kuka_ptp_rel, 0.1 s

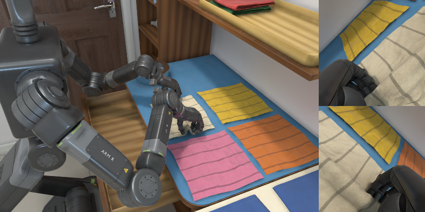R joints 41 29 -50 111 18 -83 48, 495 -104 776, 4 0 -100, 99 12 4, 29, tips 14 20 125, 21 64 125, 4 63 125, -13 64 122, -27 66 110. L joints 29 15 -31 109 10 -85 26, 503 102 776, 4 0 -100, -99 17 -4, 24, tips 15 -24 125, 21 -63 126, 4 -64 125, -13 -64 122, -28 -66 110. Torso joints 237. Base. Camera 150 -773 1470, 25 75 -61, 94 -34 -3

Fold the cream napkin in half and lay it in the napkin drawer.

R: PTP_REL {A1 -0.11, A2 0.10, A3 -0.01, A4 0.19, A5 -0.20, A6 0.17, A7 0.05}
R: GRIP(22.6)
R: SET_index({index_x 0.0, index_y -1.9, index_z 0.0})
R: SET_middle({middle_x 0.0, middle_y -1.9, middle_z 0.0})
R: SET_ring({ring_x 0.0, ring_y -1.9, ring_z 0.0})
R: SET_little({little_x -0.2, little_y -3.2, little_z 0.0})
L: GRIP(13.9)
L: SET_thumb({thumb_x 0.0, thumb_y -2.8, thumb_z 0.3})
L: SET_index({index_x 0.0, index_y 1.9, index_z 0.0})
L: SET_middle({middle_x 0.0, middle_y 1.9, middle_z 0.0})
L: SET_ring({ring_x 0.0, ring_y 1.9, ring_z 0.0})
L: SET_little({little_x -0.1, little_y 2.3, little_z 0.0})
